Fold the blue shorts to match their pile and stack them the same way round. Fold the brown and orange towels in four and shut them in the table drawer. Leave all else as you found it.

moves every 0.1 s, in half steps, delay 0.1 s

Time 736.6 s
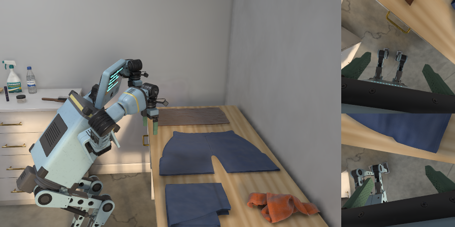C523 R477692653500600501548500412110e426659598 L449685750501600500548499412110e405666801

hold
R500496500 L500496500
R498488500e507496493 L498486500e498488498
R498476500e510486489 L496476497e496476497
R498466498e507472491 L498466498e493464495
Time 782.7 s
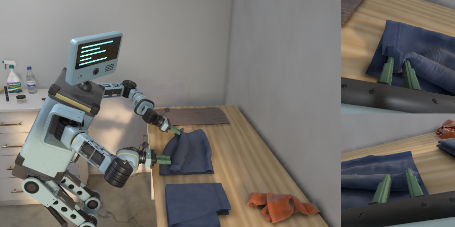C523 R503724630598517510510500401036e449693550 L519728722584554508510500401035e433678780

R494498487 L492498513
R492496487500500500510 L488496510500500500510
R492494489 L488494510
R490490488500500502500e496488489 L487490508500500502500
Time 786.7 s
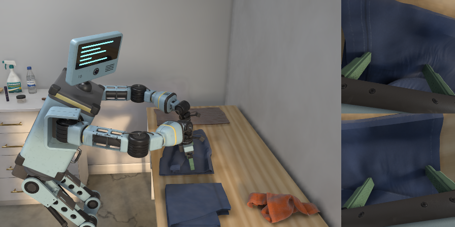C523 R531735641520598502510500400110e467677584 L535734709525597502510500400110e454673744

R498500498
hold
R498500500 L498500500
R484500500500500502500 L484500500500500502500
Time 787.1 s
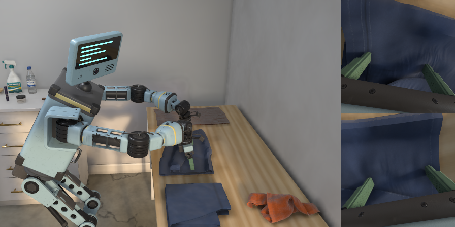C523 R531735641520598502510500401110e467677583 L535734709524597502510500400110e454673744

R468500497 L470500497499500504500
R460500496499500504500 L464498498499500506500
R460500496 L462498496501500508500
R460500496499500504500 L464498496501500508500
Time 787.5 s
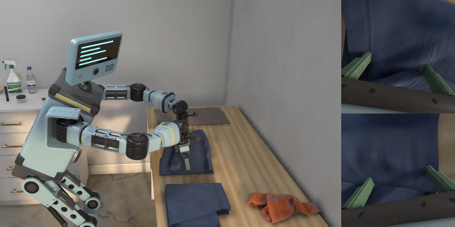C523 R523735640518598502510500401110e466677578 L528734708521598502510500400110e452672749

R460500496499500504500 L464500496499500508500
R460500498501500504500e494494477 L464500496499500506500
R460500496499500504500 L462500496499500506500
R462498496499500504500 L464498496499500506500
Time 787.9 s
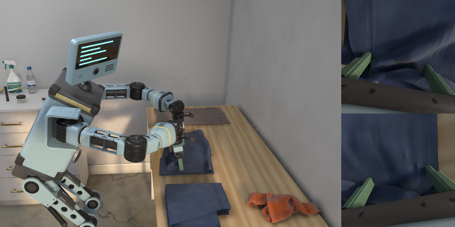C523 R514735639516599502510500401110e465677573 L520734707516599502510500400110e451672754

R464500496499500504500 L466498497
R466500497499500504500 L466498497499500504500
R466500497499500504500 L464500496499500504500
R466500497499500504500 L466500497499500504500
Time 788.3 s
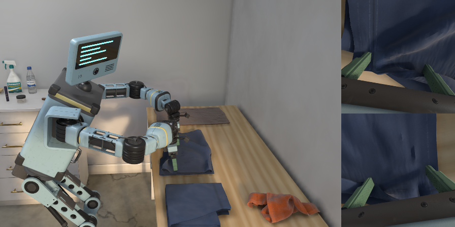C523 R507735638513599501510500400110e464677570 L512734707513599501510500400110e449671758

R466498497499500504500 L466500497499500504500
R466498497499500504500 L466500497499500504500
R468500497 L468500497499500504500
R480500499500500502500 L480500497
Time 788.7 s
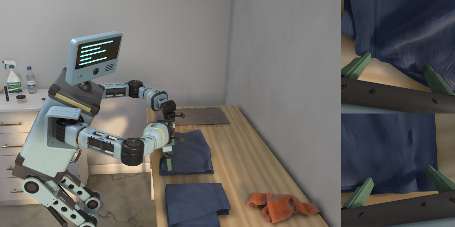C523 R499734638511599501510500401110e462678567 L505734706511599501510500400110e447671762

L492500499
hold
hold
R482498497 L484496500
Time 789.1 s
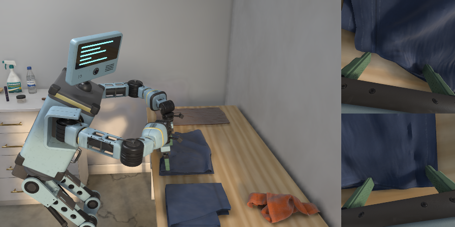C523 R499734638510599501510500401110e462678567 L504734706510599501510500400110e447671762

R466494497e495492483 L466494497
R460494496 L460492496e491488519
R462488498 L462488496
R468470497 L470470499
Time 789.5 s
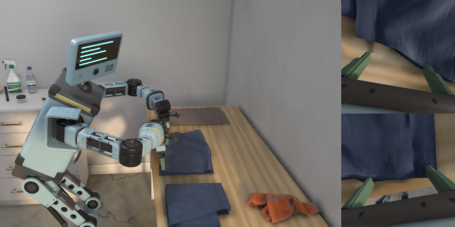C523 R491733637510599501510500401110e461677563 L496732705510599501510500400110e445669766

R476450498 L477450505
R480440499 L479438507
R482440499 L479438507
R482440497 L481440507
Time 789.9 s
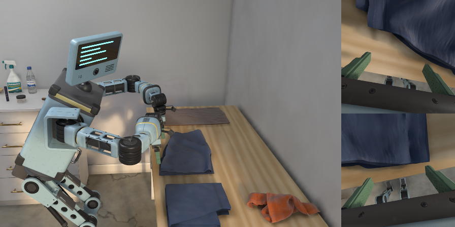C523 R486721637510599501510500401110e461672562 L491720706511599501510500400110e443664770

R482444497e499468496 L483442503
R488466498 L490464502
L496488501
hold
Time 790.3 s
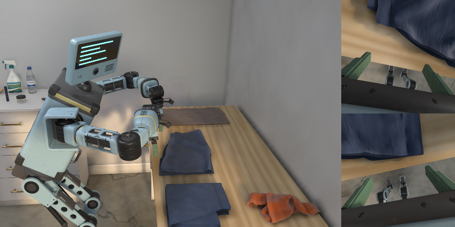C523 R483713636510599501510500401110e461667561 L489712707510599501510500400110e441660771

R502500500
hold
hold
L509514509499500504475
L515528521499500506460
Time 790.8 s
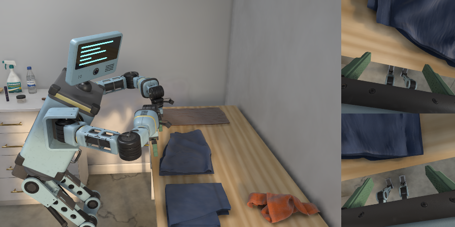C523 R483713636510599501510499401110e461667561 L489712707510599501510500400109e441660771

L516534525501498506460
L516532525501500506460
L515530523499500506462
L515532523499500506460
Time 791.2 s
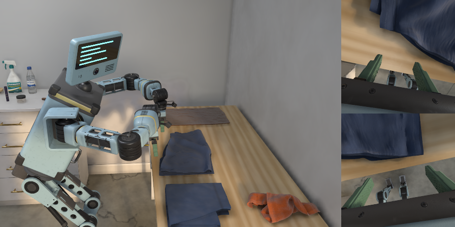C523 R483713636510599501510499401110e461667561 L493719712505600501510500400052e441664771

L516532525499500506466
L515532523499500506478
L512532516499500504500
L511530510
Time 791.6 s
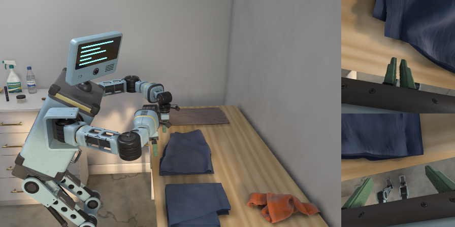C523 R484713636510599501510499401110e461667561 L496726717500600500510500401006e441668771

L509532507
L509532507500500500494
L509532507
L507528505
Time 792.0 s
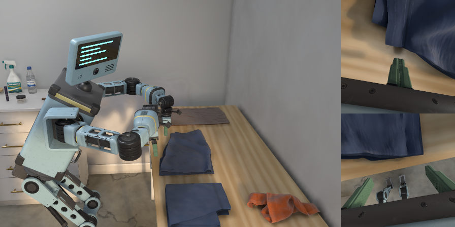C523 R483713636510599501510499401110e461667561 L498733719500600500510500401000e442671771

L511518510
L512506514
L512500514
L514500514
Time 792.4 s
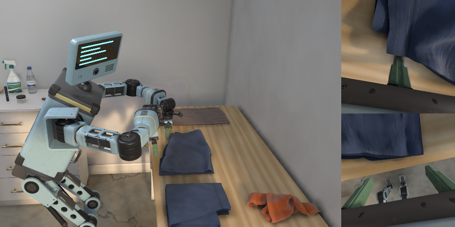C523 R483713636510599501510499401110e461667561 L500736721500600500510500401000e442673771

L514500514
L514500514
L512500514
L512500514
